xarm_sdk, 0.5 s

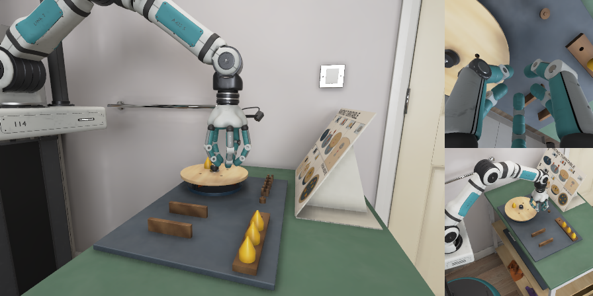R 653 199 131, -1 0 -100, -4 -100 0, 35, tips 0 -26 146, 24 -8 147, 15 21 147, -15 21 147, -24 -8 147. Base. Camera 928 -368 288, -45 87 -19, 89 46 0
arm.set_servo_cartesian([652.8, 199.1, 130.7, -179.9, 0.4, -2.4])
arm.set_gripper_position(190)
arm.move_thumb(0.0, -25.8, 146.4)
arm.move_index(24.5, -8.5, 146.6)
arm.move_middle(14.8, 21.0, 146.5)
arm.move_ring(-15.1, 20.6, 146.7)
arm.move_little(-24.3, -7.9, 146.6)
base.move(0.0, 0.0, 0.0)

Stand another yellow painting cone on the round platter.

arm.set_servo_cartesian([752.4, 107.7, 119.8, -179.9, 0.2, 7.9])
arm.move_index(24.0, -8.8, 146.6)
arm.move_middle(14.7, 20.4, 146.7)
arm.move_ring(-14.6, 20.5, 146.7)
arm.move_little(-24.5, -7.9, 146.6)
